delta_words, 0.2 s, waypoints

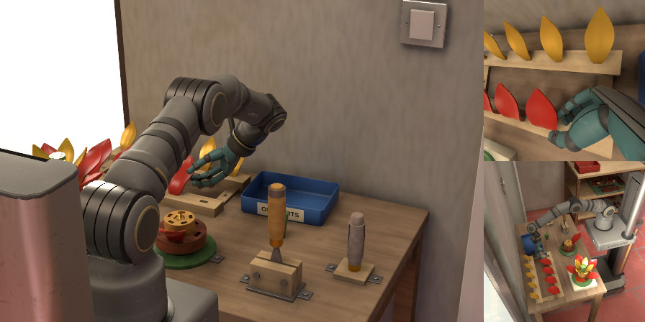R -110 729 1455, -93 34 -17, 23 86 46, 19, tips 13 23 104, 18 55 105, 3 55 105. Base. Camera 1592, -1 43 90, 100 1 0

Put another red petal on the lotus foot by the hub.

R left 30 down 10 away 4 tipaway 2 tipright 1 open 1t500501500i500500500m500500500 B500500500
